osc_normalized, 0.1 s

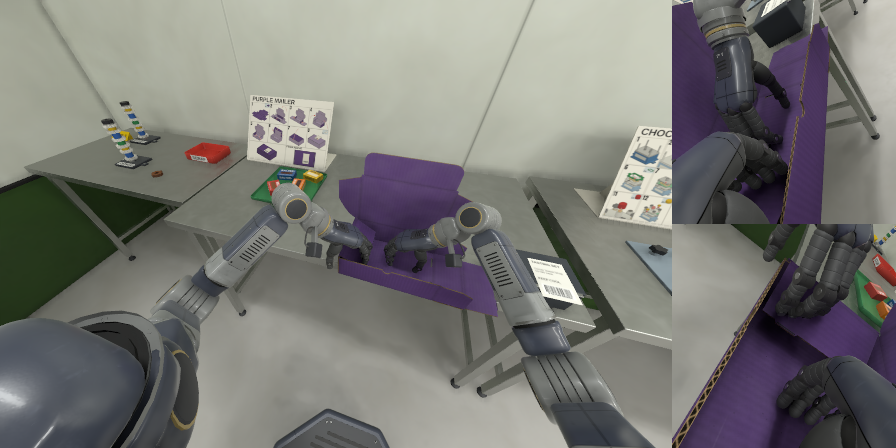R 539 -42 817, 2 0 -100, 14 99 0, 53, tips 14 12 124, 21 81 125, 5 80 125, -13 81 121, -28 83 109. L 470 105 862, 2 -3 -100, -49 87 -3, 78, tips 15 0 125, 21 -93 126, 4 -93 125, -12 -94 121, -27 -94 107. Base. Head 17 43. Camera 108 26 1336, 70 22 -68, 29 -96 0

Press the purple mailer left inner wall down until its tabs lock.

[0.000, 0.000, 0.000, 0.000, 0.000, 0.000, 0.20, 0.000, 0.000, 0.000, 0.000, 0.000, 0.000, 0.000, 0.000, 0.000, 0.000, 0.000, 0.000, 0.000, 0.000, 0.000, 0.022, 0.014, -0.001, 0.039, -0.038, -0.099, -0.70, 0.000, 0.000, 0.000, 0.000, 0.000, 0.000, 0.000, 0.000, 0.000, 0.000, 0.010, 0.001, 0.000, 0.000, 0.000, 0.000, 0.000, 0.000, 0.000, 0.000]
